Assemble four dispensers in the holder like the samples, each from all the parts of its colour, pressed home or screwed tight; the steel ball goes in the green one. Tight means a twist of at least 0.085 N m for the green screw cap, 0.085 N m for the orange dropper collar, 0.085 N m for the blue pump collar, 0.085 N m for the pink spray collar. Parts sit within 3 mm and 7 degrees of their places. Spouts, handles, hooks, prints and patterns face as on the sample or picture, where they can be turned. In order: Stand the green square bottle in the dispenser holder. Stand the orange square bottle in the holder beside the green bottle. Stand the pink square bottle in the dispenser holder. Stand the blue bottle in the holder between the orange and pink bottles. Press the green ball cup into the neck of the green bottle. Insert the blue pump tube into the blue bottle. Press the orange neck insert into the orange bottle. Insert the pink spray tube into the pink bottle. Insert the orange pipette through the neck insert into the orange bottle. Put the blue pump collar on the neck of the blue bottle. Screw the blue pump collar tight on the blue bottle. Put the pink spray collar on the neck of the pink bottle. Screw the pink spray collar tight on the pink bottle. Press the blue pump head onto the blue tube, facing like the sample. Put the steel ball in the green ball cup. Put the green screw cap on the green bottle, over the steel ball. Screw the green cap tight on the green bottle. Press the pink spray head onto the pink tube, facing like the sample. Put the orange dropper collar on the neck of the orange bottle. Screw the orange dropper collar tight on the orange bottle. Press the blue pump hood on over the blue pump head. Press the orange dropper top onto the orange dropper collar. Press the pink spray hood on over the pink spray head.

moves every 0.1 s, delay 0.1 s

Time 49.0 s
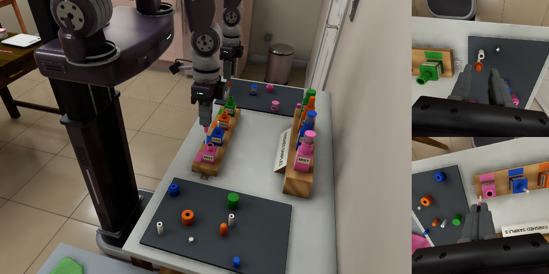C539 R504619417500600499530501595004e482496420 L526635515500600500542500591031e518508515

R502507506
hold
hold
hold
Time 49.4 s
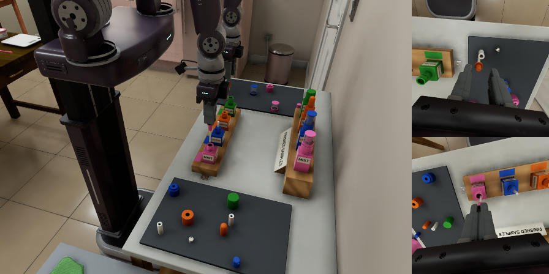C539 R507622422500600500530500595004e485498423 L526635515500600500542500591031e519508515

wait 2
R499500499
hold
R499500499
hold
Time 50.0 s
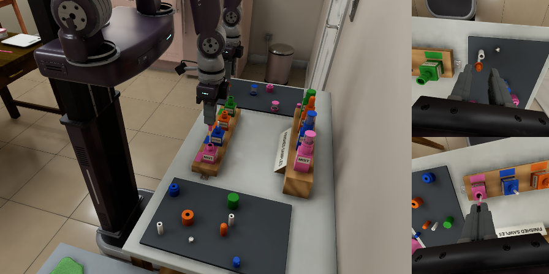C539 R507622422500600500530500595004e485498423 L526635515500600500542500591031e519508515

hold
R500505498 L500508498
R500511497 L500516497
R500517497 L500517497
R499521499 L500514499
